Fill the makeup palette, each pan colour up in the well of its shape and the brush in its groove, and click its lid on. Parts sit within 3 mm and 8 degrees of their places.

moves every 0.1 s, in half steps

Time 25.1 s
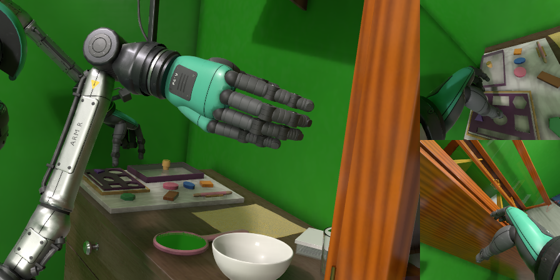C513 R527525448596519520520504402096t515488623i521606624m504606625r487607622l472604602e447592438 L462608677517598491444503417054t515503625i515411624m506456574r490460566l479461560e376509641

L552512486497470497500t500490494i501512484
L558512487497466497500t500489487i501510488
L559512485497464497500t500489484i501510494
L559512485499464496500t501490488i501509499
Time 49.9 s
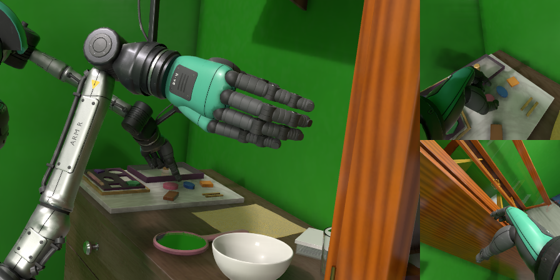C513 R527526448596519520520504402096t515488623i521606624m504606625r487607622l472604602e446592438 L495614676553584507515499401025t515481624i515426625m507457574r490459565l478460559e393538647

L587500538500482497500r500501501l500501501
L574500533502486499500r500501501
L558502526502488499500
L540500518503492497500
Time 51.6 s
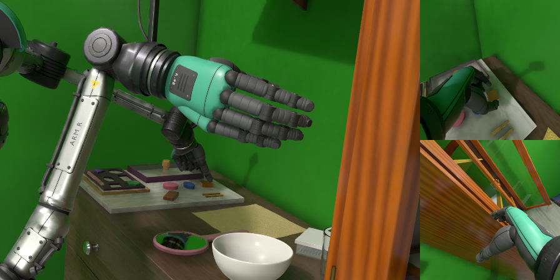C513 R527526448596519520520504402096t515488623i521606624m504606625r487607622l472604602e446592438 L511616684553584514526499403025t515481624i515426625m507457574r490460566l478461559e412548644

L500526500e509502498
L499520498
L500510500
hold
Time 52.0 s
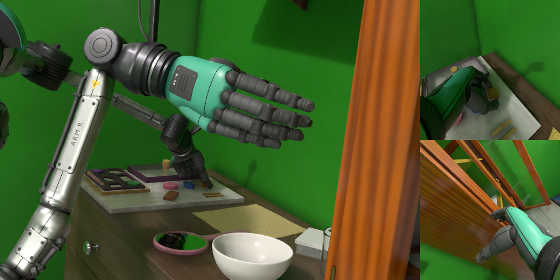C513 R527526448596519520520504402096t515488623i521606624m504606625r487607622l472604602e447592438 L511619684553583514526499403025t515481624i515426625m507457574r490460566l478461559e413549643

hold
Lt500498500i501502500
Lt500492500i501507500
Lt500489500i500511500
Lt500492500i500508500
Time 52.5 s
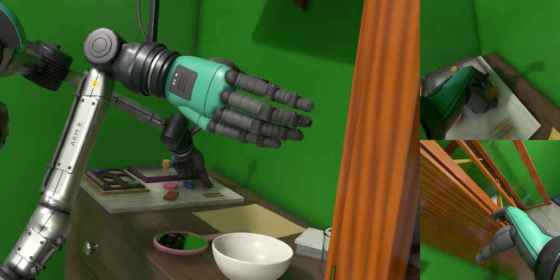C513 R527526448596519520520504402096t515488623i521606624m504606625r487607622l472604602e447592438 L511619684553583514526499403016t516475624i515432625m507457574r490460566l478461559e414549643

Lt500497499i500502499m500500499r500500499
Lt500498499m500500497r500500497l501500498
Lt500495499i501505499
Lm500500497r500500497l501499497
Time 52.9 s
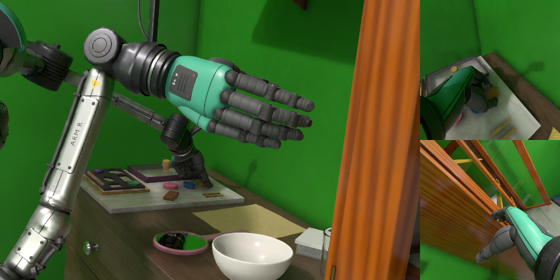C513 R527526448596519520520504402096t515488623i521606624m504606625r487607622l472604602e447592438 L511619684553583514526499403015t515474624i515432625m507457571r490460564l479461558e414549643

Lm500500498r500499498
hold
hold
L499488498m500499499r500499499l500500499
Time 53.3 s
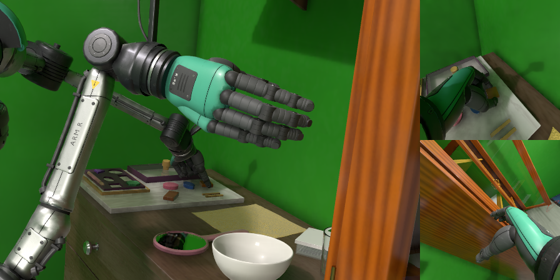C513 R527526448596519520520504402096t515488623i521606624m504606625r487607622l472604602e447592438 L511619684553584514526499403015t515474624i516432625m507457569r490459562l479460556e414549643

L495474497501500502500
L477462489500496503500
L456458477498492504500
L436466466498492507500
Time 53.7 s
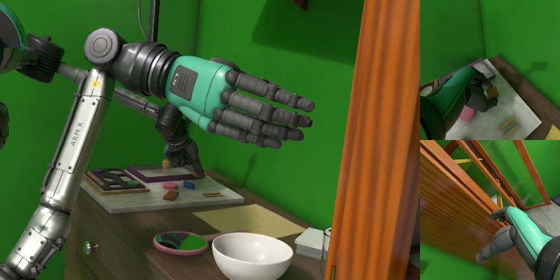C513 R527526448596519520520504402096t515488623i521606624m504606625r487607622l472604602e447592438 L505611680551585515529500404015t515474624i516432625m507456568r490458561l479460555e408545645

L422480459497492508500
L415492458497490508500i500505499m500500499
L415496458497490508500t500494499i500506499r500500499l500500499
L414500456497490508500t501493499m500500498r500500498
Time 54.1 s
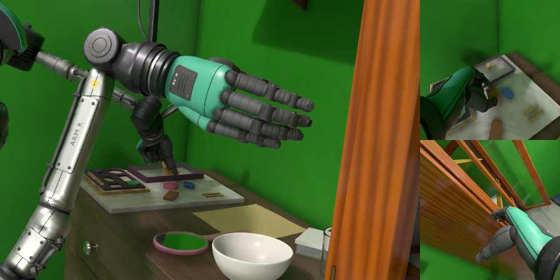C513 R527526448596519520520504402096t515488623i521606624m504606625r487607622l472604602e447592438 L486610671545588517536500407015t515474624i515433625m507456568r490459560l478460554e396540647

L414500456497490508500t501492498i501507498l500499498
L414500456497490508500i501508498m500500498r500499498
L414500456495490507500
L414504456495490507500
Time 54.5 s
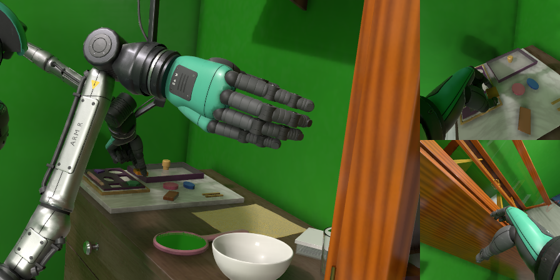C513 R527526448596519520520504402096t515488623i521606624m504606625r487607622l472604602e447592438 L467610662539590518543500410014t515473624i515433625m507456565r490458558l478459553e385533647

L415504458497492508500
L426506461497492508500
L438506469497492505500e469490492
L457508479e481496493
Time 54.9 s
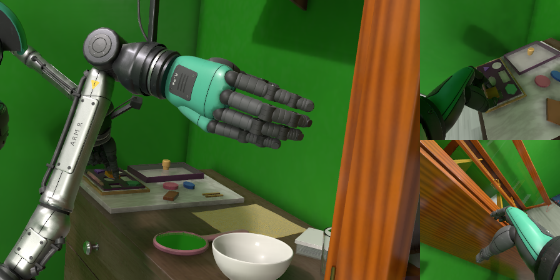C513 R527525448596519520520504402096t515488623i521606624m504606625r487607622l472604602e447592438 L452611654535592518548500412014t515473624i515433625m507456565r490458558l478459553e377529645

L477506489497498503500
L488506495t500494499i501506499m500500499r500500499
Lt500496499i501505499m499500500r500501500
Lm499500501r500501501l501501501
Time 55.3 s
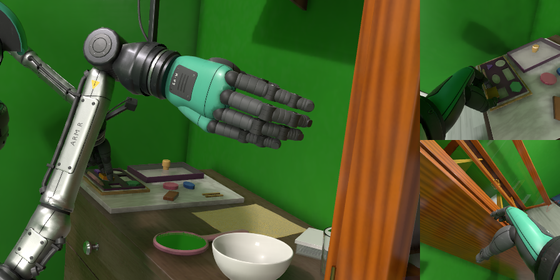C513 R527526448596519520520504402096t515488623i521606624m504606625r487607622l472604602e447592438 L450612653534593518548499412015t515474624i515433625m506456565r490458558l478459553e376528645

Lm500500502r500501502
Lm500500502l501500502
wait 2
L505500503
L512502505500498500500
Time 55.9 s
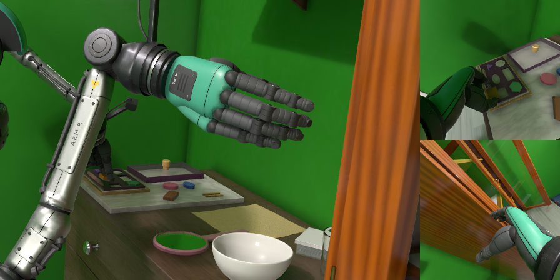C513 R527525448596519520520504402096t515488623i521606624m504606625r487607622l472604602e447592438 L451612654533593518548499412015t515474624i515433625m506456567r490459560l479459555e376528645

L519506510
L525510513
L521514511
L511514506
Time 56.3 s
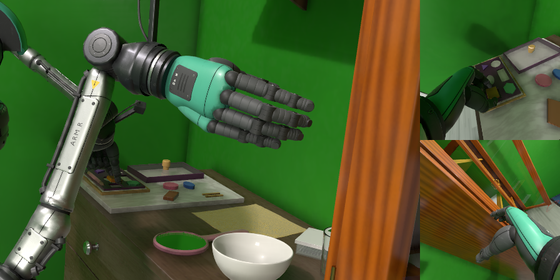C513 R527526448596519520520504402096t515488623i521606624m504606625r487607622l472604602e447592438 L455614656533593518549499413015t515474624i515433625m506456567r490459560l479459555e380531646

L504512502
L500510500
L503506500
L504502502502500499500
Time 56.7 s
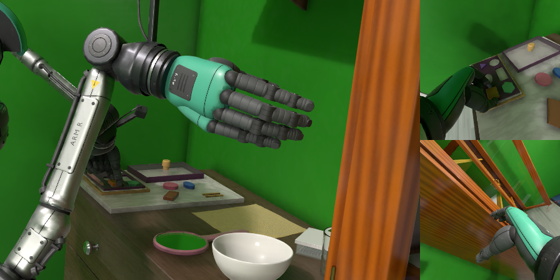C513 R526525448596519520520504402096t515488623i521606624m504606625r487607622l472604602e447592438 L456616656533593518549499413015t515474624i515433625m506456567r490459560l479459555e382532646

L501502502505500493500
L497502500506500489500t500496500i500503500m500500501
L497502500505500490500t500499500i500501500
L499502498t500501500i500499500m500500499
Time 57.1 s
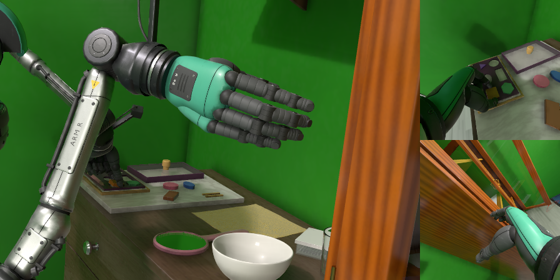C513 R527526448596519520520504402096t515488623i521606624m504606625r487607622l472604602e447592438 L456616656539590521549500413015t515475625i515433625m506456568r490459560l479459555e381531646

Li500498500m500500499
Lt500502500i500497500
Li500497500
Li500497500
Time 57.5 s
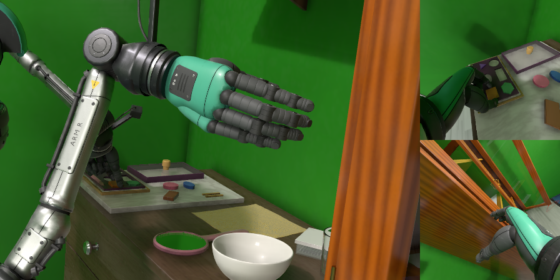C513 R527526448596519520520504402096t515488623i521606624m504606625r487607622l472604602e447592438 L456616656539590522549500413018t515477624i516432625m506456567r490459560l479459555e381532646

hold
Li499497501
hold
Li499496501
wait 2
L503492503
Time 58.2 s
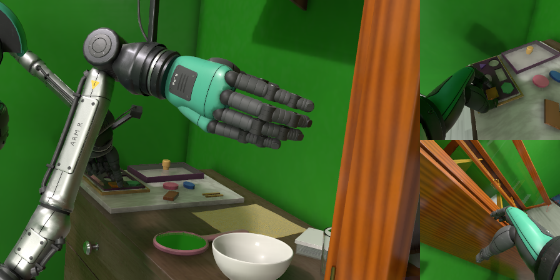C513 R527526448596519520520504402096t515488623i521606624m504606625r487607622l472604602e447592438 L456616656539590522549500413019t515477625i515430625m506456567r490459560l479459555e381532646

L508484506500502500500
L530484516502510499500t500501500i500499500m500500502r500500502l500501501
L552488526502520499500t500502500m500500505l500500502
L570494534502530496500t500508500i500494500m500500506r500500503l500500502
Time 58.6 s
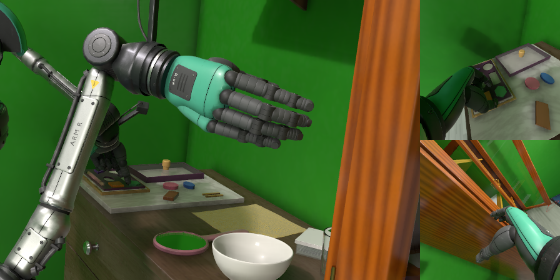C513 R526525448596519520520504402096t515488623i521606624m504606625r487607622l472604602e447592438 L460614659540589520544500410021t515478625i515427626m506456568r490459561l479460555e382532646

L581500541502534493500t500508500i500493500l500500502
L581502541502534493500r500500502
L577500539500532494500m500500501r500500502l500500501
L564500534502526496500m500500501l500500501
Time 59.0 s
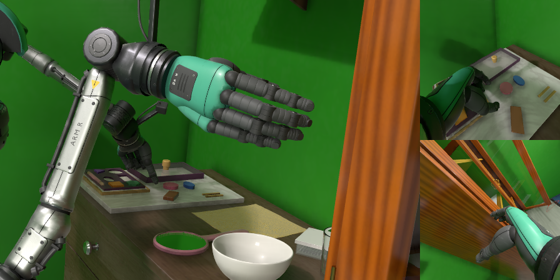C513 R527526448596519520520504402096t515488623i521606624m504606625r487607622l472604602e447592438 L478614667547588510521500402032t515485625i515421626m506456573r490459564l478460558e386534647

L552500526502522496500r500500502
L536500517502514496500m500500501r500501501l500501501
L521500511500508497500
L510500505
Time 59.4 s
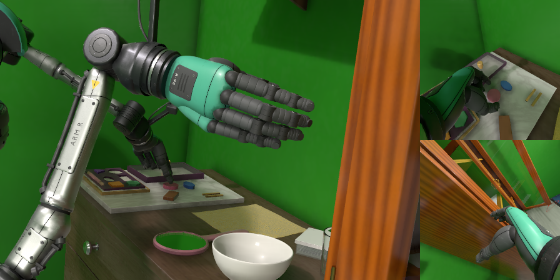C513 R527526448596519520520504402096t515488623i521606624m504606625r487607622l472604602e447592438 L488614672550587504507500400033t515486625i515420626m506456574r490460566l478461559e389536647

hold
hold
L500504500
L503510500
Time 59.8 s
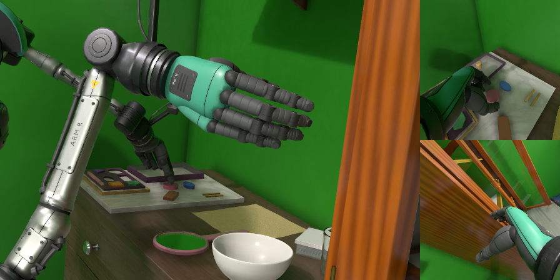C513 R527525448596519520520504402096t515488623i521606624m504606625r487607622l472604602e447592438 L489614672550586503507500400033t515486625i515420626m506456574r490460566l478461559e390537647

L503520500
L501524502
L500520500
L500512500
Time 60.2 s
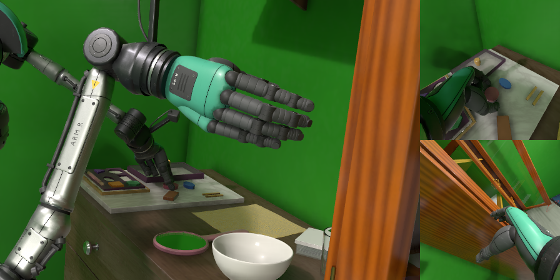C513 R527526448596519520520504402096t515488623i521606624m504606625r487607622l472604602e447592438 L489619672550586503507500400033t515486625i515420626m506456574r490460566l478461559e392538647

L500504500
hold
L500502500t500497500i500503500
Lt500492500i500509500
Lt500488500i500512500
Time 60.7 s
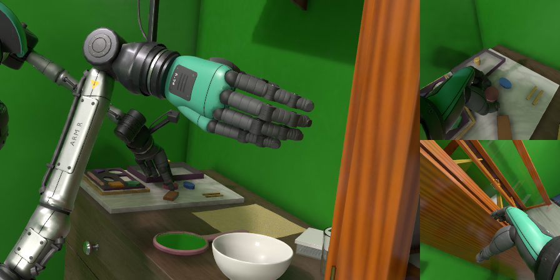C513 R526525448596519520520504402096t515488623i521606624m504606625r487607622l472604602e447592438 L489619672550586503507500400030t515484625i515423626m506456574r490460566l478461559e392539647

Lt500496500i500502500
Lt500495499i501506499m500500499r500500499
Lt500494499i501509498m500500497r500500497l501500497
hold
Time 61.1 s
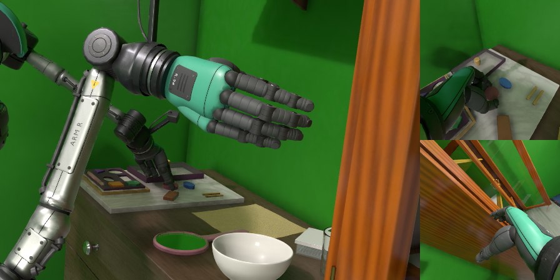C513 R527526448596519520520504402096t515488623i521606624m504606625r487607622l472604602e447592438 L489619672550586503507500400022t516479624i516428626m506456573r490460564l478461558e392539647

Lt499493499m500500497r500500497
Lm500500497r500500497l501499498
Lm500500497l500499498
Lm500500497r500500497l500500498
L500498500m500500497r500499498l500500498
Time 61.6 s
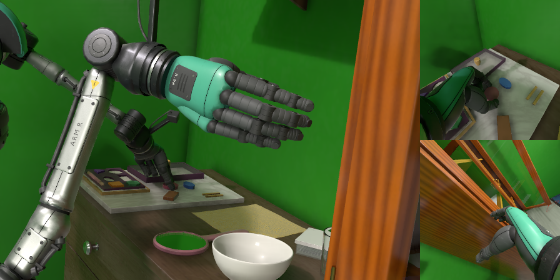C513 R527526448596519520520504402096t515488623i521606624m504606625r487607622l472604602e447592438 L489619672550586503507500400022t516479625i515429625m506456568r491460560l479460554e392539647

L500488500
L497476503500504500500t500494499i500507499m500499498r499499499l500499499
L480460510500512503500t501496499i500505499m500500499r499499499
L458454518500520506500m500500501r500499500l500500501
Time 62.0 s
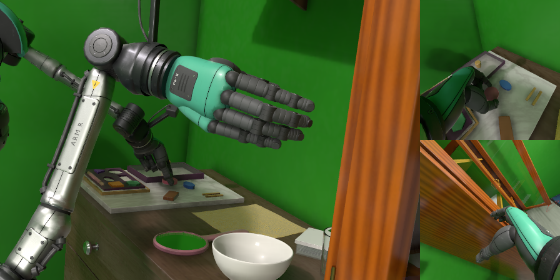C513 R527526448596519520520504402096t515488623i521606624m504606625r487607622l472604602e447592438 L487615673549587501503500400022t515479624i515429625m506456565r490459558l479459553e388536647

L434464528501526507500r500500501
L418480537501528507500t500495499i501504499m500500502r500500502e426454482
L412492540499530508500
L412496540499530508500
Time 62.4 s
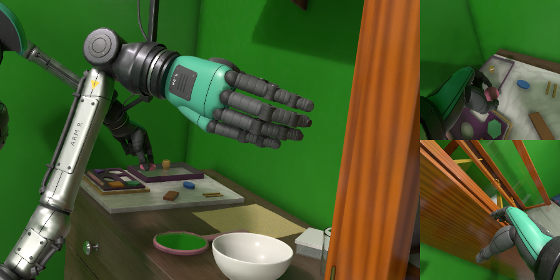C513 R526526448596519520520504402096t515488623i521606624m504606625r487607622l472604602e447592438 L471610680544590492483500402022t516479624i515429625m506456567r490459560l478460554e373526644

L411500538502528509500
L414502538504528507500
L424504535502526506500t500494499i500505499
L439504527501520504500t500495500i500505500
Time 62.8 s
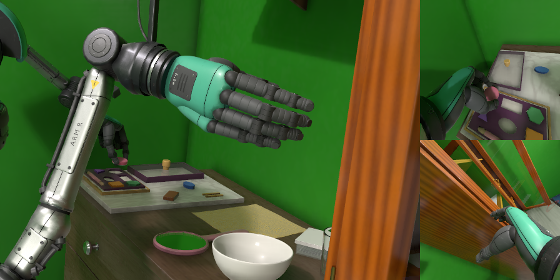C513 R526525448596519520520504402096t515488623i521606624m504606625r487607622l472604602e447592438 L453611687536592486463500407022t515479624i515428625m506456568r490459560l478460554e367516640

L459506517501514504500
L477506510500508503500t501494499i501506499
L488504505501504502500t501495499i501505499
Lt500495499
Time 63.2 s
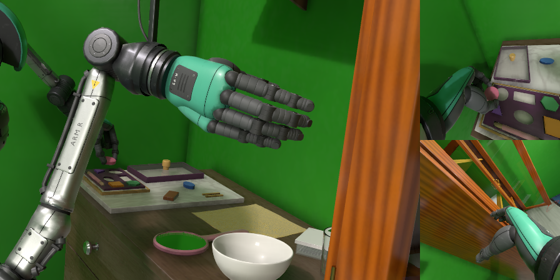C513 R527526448596519520520504402096t515488623i521606624m504606625r487607622l472604602e447592438 L447612690533593484456500410022t516479624i515429625m506456568r490459560l478460554e368512639

hold
Ll500500501
hold
hold
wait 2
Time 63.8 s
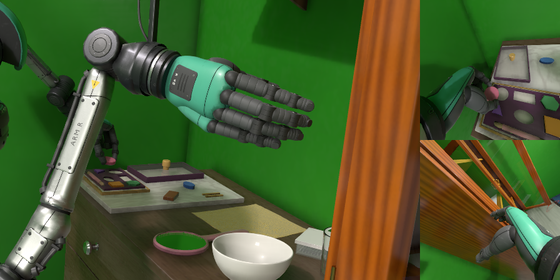C513 R527526448596519520520504402096t515488623i521606624m504606625r487607622l472604602e447592438 L447612690533593484456501410022t515479624i515428625m506456568r490459560l478460555e368512639

L506500498
L513502494
L522506489
L525512486498500501500
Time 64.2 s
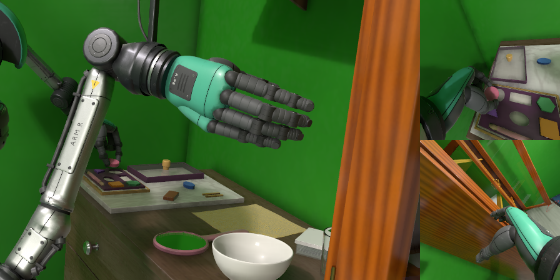C513 R527526448596519520520504402096t515488623i521606624m504606625r487607622l472604602e447592438 L450613688533593484456500410022t515479624i515428625m506456568r490459560l478460555e368514640

L519514488
L510516494
L506514498
L502510499
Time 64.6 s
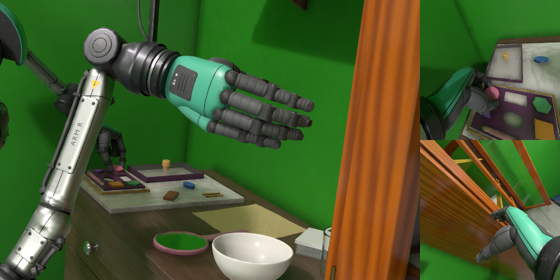C513 R527526448596519520520504402096t515488623i521606624m504606625r487607622l472604602e447592438 L452616687533593483456500410022t515479624i515428625m506456568r490459560l478460555e369517641

L502504499
L503502497
L503504497498500494500
L500504500495500491500t501497500i500504500
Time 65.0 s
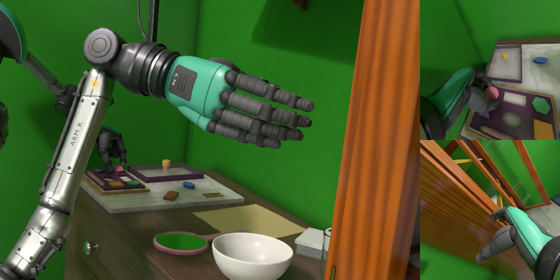C513 R527526448596519520520504402096t515488623i521606624m504606625r487607622l472604602e447592438 L453616687535592482456500410022t515479624i515428626m506456568r490459560l478460555e369518641

L498504501496500493500t501499500i500501500
Lt500501500i500499500
Lt500501500
Lt500502500i500498500
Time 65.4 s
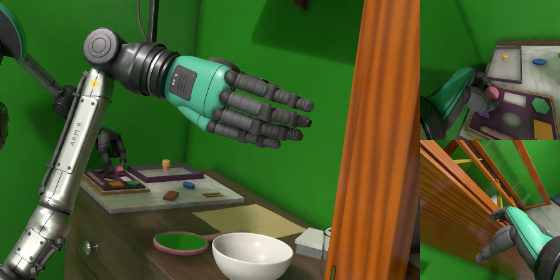C513 R526526448596519520520504402096t515488623i521606624m504606625r487607622l472604602e447592438 L453616687537591482456500410024t515480624i515427626m506456568r490459560l478460555e368519641

Lt500503500i500497500
Lt500504500i500496500
Lt499505500i500496500
Li500498500
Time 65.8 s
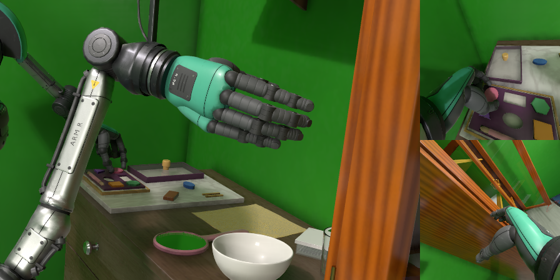C513 R527526448596519520520504402096t515488623i521606624m504606625r487607622l472604602e447592438 L453616687537591481456500410028t516482624i515423626m506456568r490459560l478460555e368519641

Lt499505500
Li500501500
hold
hold
Lt498503501
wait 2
L500492500t499496500i500503500m500501507r500501506l501501505
L504482499500502500500i500505499m500501506r500501505l501501504
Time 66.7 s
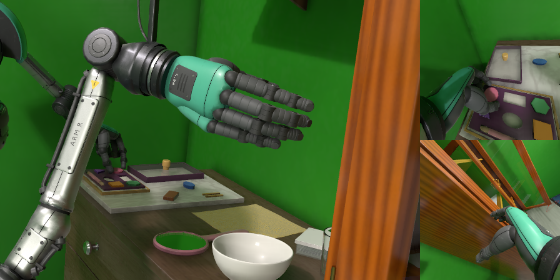C513 R527526448596519520520504402096t515488623i521606624m504606625r487607622l472604602e447592438 L453616687537591481456499410029t515484625i515425626m506456570r490459562l478460556e368518641

L523474499500508497500t500492499i500508499m500500501r500500501l501500500
L540476494500516497500t500493499i500507499m500500497r500500497
L553482491499518498500t500499500i500498500m500500502r500500501l500500501
L560490490497520497500t500502501m500500502r500500502l500500502
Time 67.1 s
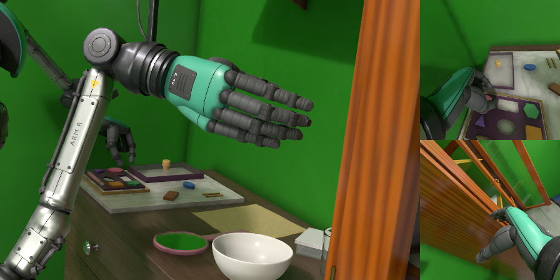C513 R526525448596519520520504402096t515488623i521606624m504606625r487607622l472604602e447592438 L460611685536590478448500415017t515476624i515431625m506457571r490460563l479460557e377512642

L563496490497520497500m500500502r500500502
L563500490497522497500m500499501r500500501l500500501e562502510
L574500488499524496500
L584502487498528494500
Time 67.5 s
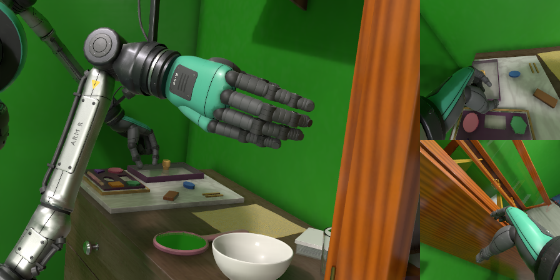C513 R527525448596519520520503402096t515488623i521606624m504606625r487607622l472604602e447592438 L475611683534589470434500425023t515479625i515427625m506456574r490459566l479461559e392511644

L589504486496530495500
L589506486497528497500
L582506487497526497500
L569508490497522497500
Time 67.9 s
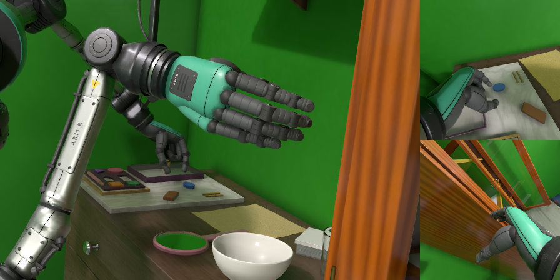C513 R527526448596519520520504402096t515488623i521606624m504606625r487607622l472604602e447592438 L493612679528587460419499441023t515479625i515427625m506456574r490459566l478461559e409518644

L549510492497516497500
L529510496500510497500
L514506498
hold
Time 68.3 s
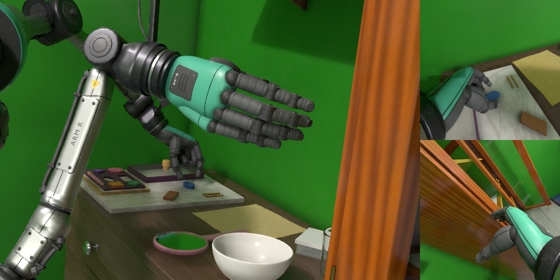C513 R527526448596519520520504402096t515488623i521606624m504606625r487607622l472604602e447592438 L501614677526587457414500448023t515479625i515427625m506456574r490459566l479461559e417523643

hold
L498500501500500500500
L500504500
L502510499
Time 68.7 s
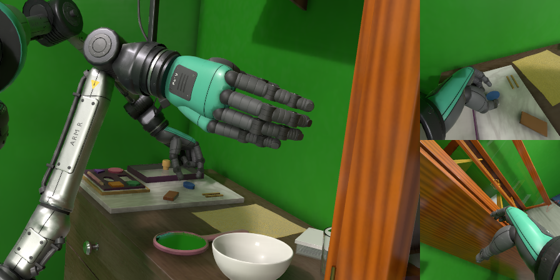C513 R527526448596519520520504402096t515488623i521606624m504606625r487607622l472604602e447592438 L501615677526586457414500448023t515479625i515427625m506456574r490459566l479461559e417523643

L502518499
L500524500
L500520500
L500512500
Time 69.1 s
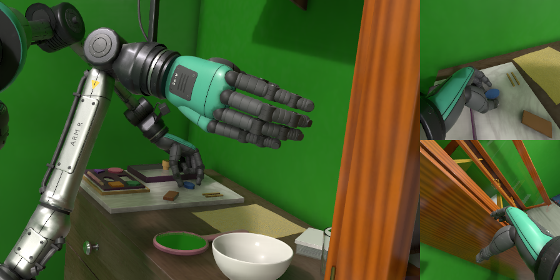C513 R527526448596519520520504402096t515488623i521606624m504606625r487607622l472604602e447592438 L501619677526586457414500448023t515479625i515427625m506456574r490459566l478461559e419527643

hold
hold
Lt499495499i499501500
L500502500t499490500i499507501
Lt499488500i500510501
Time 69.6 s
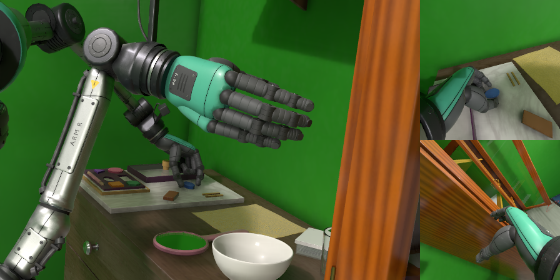C513 R527525448596519520520504402096t515488623i521606624m504606625r487607622l472604602e447592438 L501620677526586457414500448018t516476625i515429625m506456574r490459566l479461559e419527643

Lt499495500i501512500
Lt500495499i501508499
Lt500494498i501505498
Lt500490497i501508497m500500497r500500497l500500498
